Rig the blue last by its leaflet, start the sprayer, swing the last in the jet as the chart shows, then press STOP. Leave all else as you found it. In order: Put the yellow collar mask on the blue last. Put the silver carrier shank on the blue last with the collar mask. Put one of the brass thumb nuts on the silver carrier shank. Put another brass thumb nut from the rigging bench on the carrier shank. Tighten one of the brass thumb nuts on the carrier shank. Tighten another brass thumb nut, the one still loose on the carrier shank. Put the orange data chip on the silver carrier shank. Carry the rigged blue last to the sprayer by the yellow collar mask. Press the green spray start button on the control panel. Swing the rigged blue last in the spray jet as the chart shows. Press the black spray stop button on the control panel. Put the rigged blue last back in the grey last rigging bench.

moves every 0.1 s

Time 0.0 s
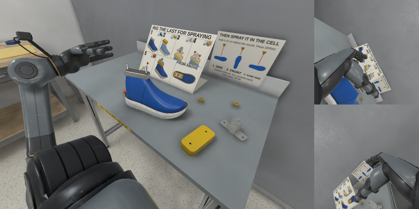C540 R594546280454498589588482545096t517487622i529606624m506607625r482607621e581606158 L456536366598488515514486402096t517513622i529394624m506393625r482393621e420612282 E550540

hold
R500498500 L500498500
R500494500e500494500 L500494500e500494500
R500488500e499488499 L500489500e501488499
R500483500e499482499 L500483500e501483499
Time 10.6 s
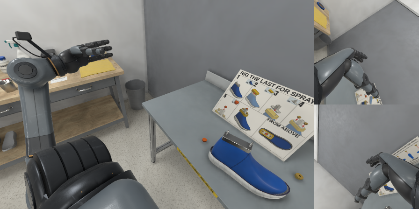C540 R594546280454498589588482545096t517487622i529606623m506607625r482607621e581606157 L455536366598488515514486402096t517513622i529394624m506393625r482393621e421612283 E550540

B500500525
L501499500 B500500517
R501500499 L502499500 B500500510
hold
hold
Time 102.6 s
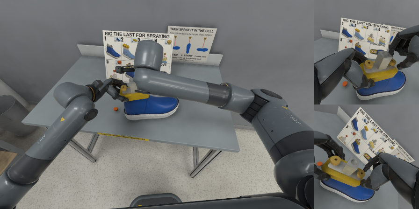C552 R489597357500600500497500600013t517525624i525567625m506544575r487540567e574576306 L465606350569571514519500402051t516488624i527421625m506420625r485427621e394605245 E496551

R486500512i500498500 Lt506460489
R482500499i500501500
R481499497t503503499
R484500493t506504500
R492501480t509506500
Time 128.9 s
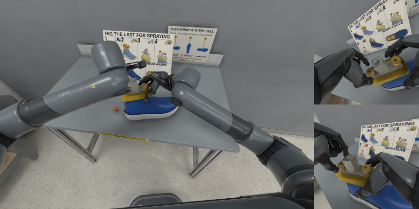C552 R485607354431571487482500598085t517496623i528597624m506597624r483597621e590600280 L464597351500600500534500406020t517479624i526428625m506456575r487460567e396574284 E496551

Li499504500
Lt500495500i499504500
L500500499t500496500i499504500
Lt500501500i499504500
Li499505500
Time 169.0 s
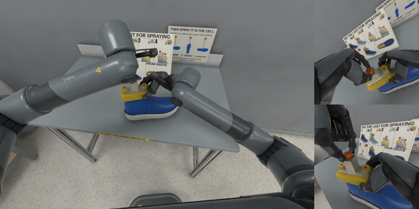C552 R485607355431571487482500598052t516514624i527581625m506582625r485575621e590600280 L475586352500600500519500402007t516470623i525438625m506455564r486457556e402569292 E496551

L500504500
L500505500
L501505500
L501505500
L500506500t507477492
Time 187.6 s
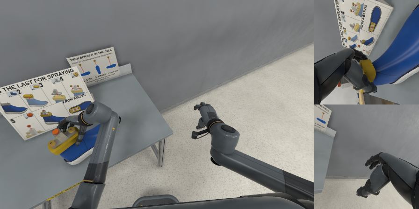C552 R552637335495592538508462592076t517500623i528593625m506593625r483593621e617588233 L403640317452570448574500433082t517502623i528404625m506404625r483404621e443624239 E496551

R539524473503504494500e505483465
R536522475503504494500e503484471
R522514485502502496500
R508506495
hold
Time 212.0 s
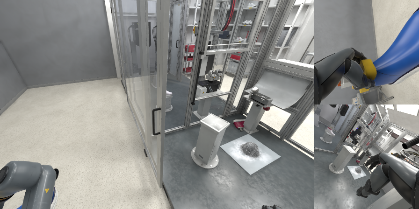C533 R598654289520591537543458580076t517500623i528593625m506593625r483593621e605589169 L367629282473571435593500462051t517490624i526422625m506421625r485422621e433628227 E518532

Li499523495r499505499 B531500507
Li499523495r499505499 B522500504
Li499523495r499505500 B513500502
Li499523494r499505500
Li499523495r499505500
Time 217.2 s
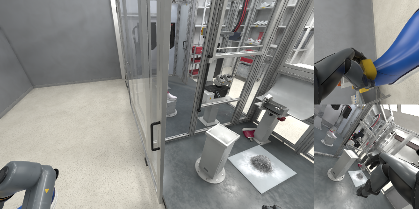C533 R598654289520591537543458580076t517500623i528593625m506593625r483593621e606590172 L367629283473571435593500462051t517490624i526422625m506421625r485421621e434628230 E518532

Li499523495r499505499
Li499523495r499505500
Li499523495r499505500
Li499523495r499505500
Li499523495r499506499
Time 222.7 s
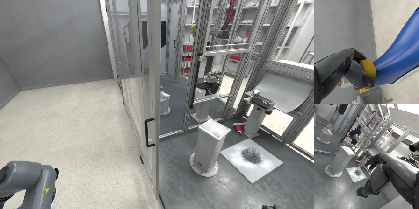C533 R598654288520591536543458580076t517500623i528593625m506593625r483593621e606589170 L367629282473571434593500462051t517489624i526422625m506421625r485421621e433628228 E518532

Li499523495r498505500 B500500497
Li499523495r498506499 B500500496
Li499523495r498506499 B500500495
Li499523495r498506499 B500500494
Li499523495r498505499 B500500494
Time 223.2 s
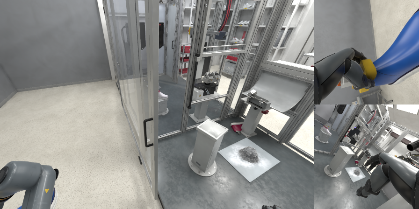C533 R598654289520591537543458580076t517500623i528593625m506593625r483593621e606589172 L367629282473571435593500462051t517489624i526422625m506421625r485421621e433628229 E518532

Li499523495r498505499 B500500494
Li499523495r498505500 B500500494
Li499523495r498505500 B500500493
Lt501458489i499523495r498505500 B500500493
Li499523495r498506499 B500500492
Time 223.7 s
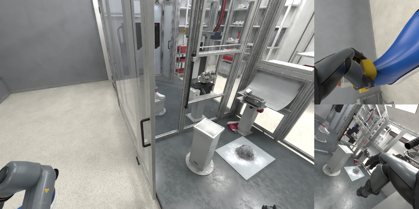C533 R598654289520591537543458580076t517500623i528593625m506593625r483593621e606590173 L367629283473571435593500462051t517489624i526421625m506421625r485421621e434628230 E518532

Li499523495r498506499 B500500492
Li500523495r498506499 B500500492
Li500523495r498505500 B500500492
Li500523495r498505500 B500500491
Li500523495r498505500 B500500491
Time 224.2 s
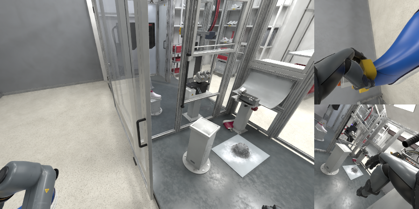C533 R598654289520591537543458580076t517500623i528593625m506593625r483593621e607590173 L367629283473571435593500462051t517489624i526421625m506421625r485421621e434628230 E518532

Li500523495r498506499 B500500491
Li500523495r498506499 B500500491
Li500523495r498506499 B500500491
Li500523495r498505499 B500500491
Li500523495r498505499 B500500491
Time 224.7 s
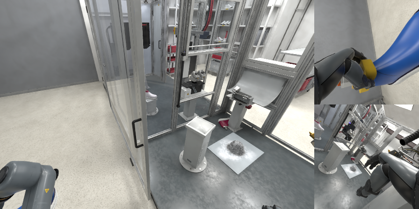C533 R598654289520591537543458580076t517500623i528593625m506593625r483593621e606590173 L367629283473571435593500462051t517489624i526422625m506421625r485421621e434628230 E518532

Li500523495r498505500 B500500491
Li500523495r498505500 B500500491
Li500523495r498505500 B500500492
Li500523495r498506499 B500500492
Li500523495r498506499 B500500492
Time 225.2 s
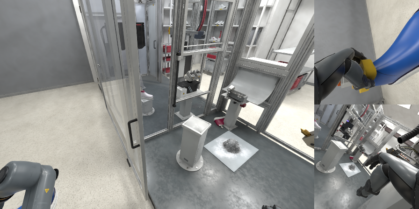C533 R598654289520591537543458580076t517500623i528593625m506593625r483593621e606590173 L367629283473571435593500462051t517489624i526422625m506421625r485421621e434628230 E518532

Li500523495r498506499 B500500492
Li500523495r498505500 B500500492
Li500523495r498505500 B500500493
Li500523495r498505500 B500500494
Li500523495r498506499 B500500494
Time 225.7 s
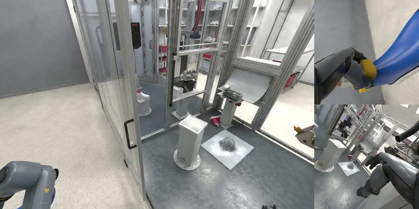C533 R598654289520591537543458580076t517500623i528593625m506593625r483593621e606590173 L367629283473571435593500462051t517489624i526421625m506421625r485421621e434628230 E518532

Li500523495r498506499 B500500494
Li500523495r498506499 B500500495
Li500523495r498505499 B500500496
Li500523495r498505499 B500500496
Li500523495r498505500 B500500496
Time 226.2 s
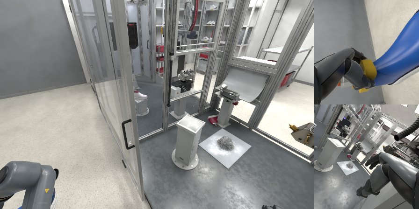C533 R598654289520591537543458580076t517500623i528593625m506593625r483593621e606590173 L367629283473571435593500462051t517489624i526422625m506421625r485421621e434628230 E518532

Li500523495r498505500
Li500523495r498505500 B500500498
Li500523495r498506499
Li500523495r498506499
Li500523495r498506499 B500500499
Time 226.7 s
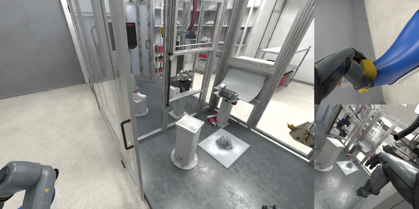C533 R598654289520591537543458580076t517500623i528593625m506593625r483593621e606590172 L367629283473571435593500462051t517489624i526422625m506421625r485421621e434628230 E518532

Li500523494r498505500 B500500495
Li500523494r498505500 B500500488
Li500523495r498505500 B500500479
L503496501i500523495r498506499 B500500472
Li500523495r498506499 B500500466
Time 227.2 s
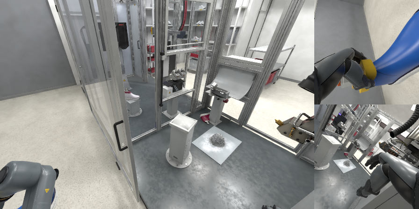C533 R598654289520591537543458580076t517500623i528593625m506593625r483593621e607590174 L367629283473571435593500462051t517489624i526422625m506421625r485421621e434628229 E518532

Li500523495r498506499 B500500460
R502500498 Li500523495r498505499 B500500454
L502495501i500523495r498505499 B500500448
Li500523495r498505500 B500500443
Li500523495r498505500 B500500438
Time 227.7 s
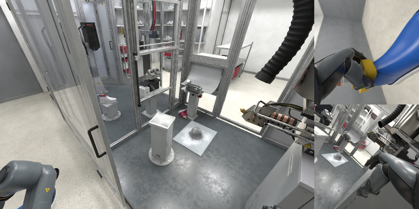C533 R598653289520591537543458580076t517500623i528593625m506593625r483593621e607589175 L367629283473571435593500462051t517489624i526422625m506421625r485421621e433628229 E518532

Li500523495r498505500 B500500433
R502501499 Li500523495r498506499 B500500429
Li500523495r498506499 B500500425
Li500523495r498506499 B500500422
R502500499 Li500523495r498505500 B500500418
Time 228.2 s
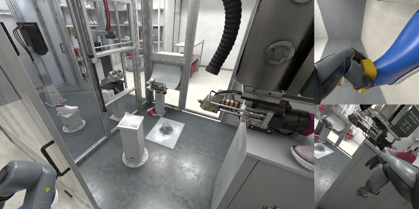C533 R598654289520591537543458580076t517500623i528593625m506593625r483593621e608589175 L367629283474571435593500462051t517489624i526422625m506421625r485421621e433628228 E518532

Li500523495r498505500 B500500416
L503496501i500523495r498505500 B500500415
Li500523495r498506499 B500500414
L502496500i500523495r498506499 B500500414
Li500523495r498506499 B500500414
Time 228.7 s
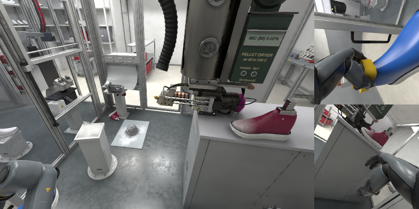C533 R598654289520591537543458580076t517500623i528593625m506593625r483593621e608589175 L367629283473571435593500462051t517489624i526422625m506421625r485421621e433628228 E518532

Li500523495r498505499 B500500415
Li500523495r498505499 B500500416
Li500523495r498505500 B500500418
Li500523495r498505500 B500500421
Li500523495r498505500 B500500424
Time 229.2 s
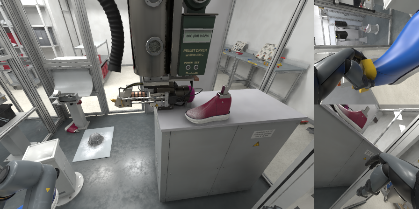C533 R598654289520591537543458580076t517500623i528593625m506593625r483593621e607589175 L367629283473571435593500462051t517489624i526422625m506421625r485421621e433628229 E518532

Li500523495r498506499 B500500428
Li500523495r498506499 B500500432
Li500523495r498506499 B500500436
Li500523495r498505499 B500500441
L501496499i500523495r498505500 B500500447
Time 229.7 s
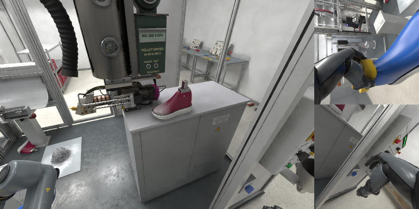C533 R598654289520591537543458580076t517500623i528593625m506593625r483593621e607589174 L367629283473571435593500462051t517489624i526422625m506421625r485421621e433628229 E518532

Li500523495r498505500 B500500454
R500500500 Li500523495r498505500 B500500460
Li500523495r498506499 B500500466
Li500523495r498506499 B500500472
Li500523495r498506499 B500500479
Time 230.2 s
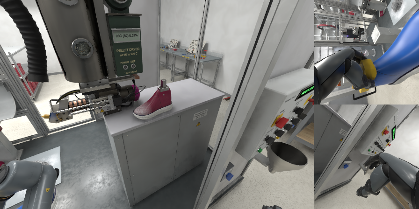C533 R598654289520591537543458580076t517500623i528593625m506593625r483593621e607589173 L367629283473571435593500462051t517489624i526422625m506421625r485421621e433628230 E518532

L501495499i500523495r498505499 B500500486
R501500500 Li500523495r498505499 B500500493
L501496499i500523495r498505500
Li500523495r498505500
Li500523495r498505500
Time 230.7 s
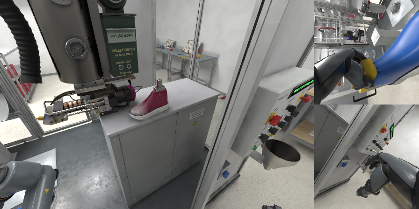C533 R598653289520591537543458580076t517500623i528593625m506593625r483593621e606590172 L367629283473571435593500462051t517489624i526422625m506421625r485421621e434628230 E518532

Li500523495r498506499
Li500523495r498506499
Li500523495r498506499
Lt500458489i500523495r498505500
Li500523495r498505500
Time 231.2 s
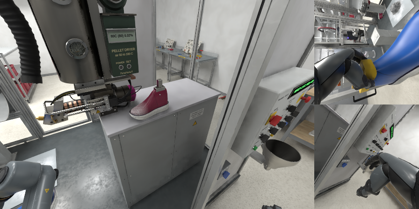C533 R598653289520591537543458580076t517500623i528593625m506593625r483593621e606590172 L367629283473571435593500462051t517489624i526422625m506421625r485421621e434628230 E518532

Li500523495r498505500
Li500523495r498506499
Rt510509501i500501501m500493500r501493500 Lt501458489i500523495r498506499
Rt518524500i501514497m500487500r501484500 Li500523495r498506499
Rt514527501i502516496m500492503r501488502 Li500523495r498506499
Rt508535494i502516495m500484497r501484498 Li500523495r498506499
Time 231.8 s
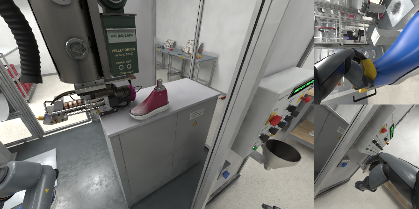C533 R598654289520591537543458580058t531518624i529603623m506583625r484581622e606590172 L367629283473571435593500462051t516489624i526422625m506421625r485421621e434628230 E518532

Rt502537487i502516493m500484496r501484497 Li500523495r498505499
Rt502536483i502515493m500484496r501484497 Li500523495r498505500
Rt501532479i502515492m500485494r501485495 Li500523495r498505500
Rt500526478i502513491m500486493r501486494 Li500523495r498505500
Rt500521480i501510492m500486493r501486493 Lt502458489i500523495r498506499
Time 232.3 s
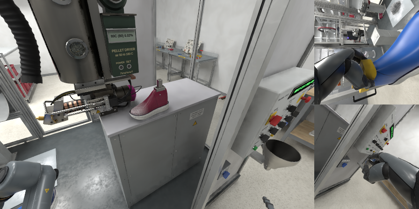C533 R598653289520591537543458580008t534569602i531626612m506560618r486558616e606590172 L367629283473571435593500462051t516489624i526422625m506421625r485421621e434628230 E518532

Rt500513486i501509492m500487492r501487493 Li500523495r498506499
Ri501511490m500488491r501488492 Li500523495r498506499
Ri501511489m500489490r501488491 Li500523495r498505500
Rm500490490r501489490 Li500523495r498505500
Rt500501500m500490489r501490490 Li500523495r498505500
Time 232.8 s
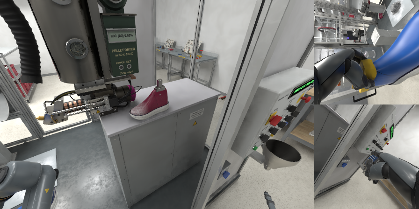C533 R598653289520591537543458580000t534581588i533642598m506541605r488539603e606590172 L367629283473571435593500462051t516489624i526422625m506421625r485421621e434628230 E518532

Rm500491489r501491489 Li500523495r498506499
R502500499m500492489r501492489 Li500523495r498506499
R503501499m500493488r500493488 Li500523495r498506499
Rm500495489r500494488 Li500523495r498505499
Rm500498491r500496490 Li500523495r498505499
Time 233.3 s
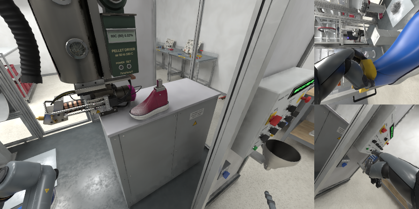C533 R598654289520591537543458580000t534582588i533643596m506529587r489526586e606589172 L367629283473571435593500462051t516489624i526422625m506421625r485421621e434628230 E518532

R501500499m500500494r500498492 Li500523495r498505500
Rm500501495r500500494 Li500523495r498505500
R508501507m500502495r500501495 L497491504499504501500i500523495r498505500
R521503522498501501500m500502495r500502495 L489482511498511502500i500523495r498506499
R531505533497502502500m500502496r500502496e513508529 L483476517496516502500i500523495r498506499
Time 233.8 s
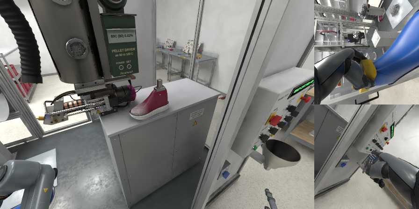C532 R602654294520591536543459580000t534582588i533643596m506530577r488526575e608591176 L364627285468570436590500455051t517489624i526422625m506421625r485421621e431628230 E518532

R533505537497502502500m500502496r500502496e514507533 L482474520496518503500i500523495r498506499
R533505537497502502500m500502496r500502496e512506533 L482475519496518503500i500523495r498505500
R533504536497502502500m500503496r500502496e511506533 L481474517496518503500i500523495r498505500
R533505535497501502500m500503496r500502496e509505534 L480474516496518503500i500523495r498505500
R533505535497501502500m500503496r500502496e507505534 L481474516496518503500i500523495r498506499
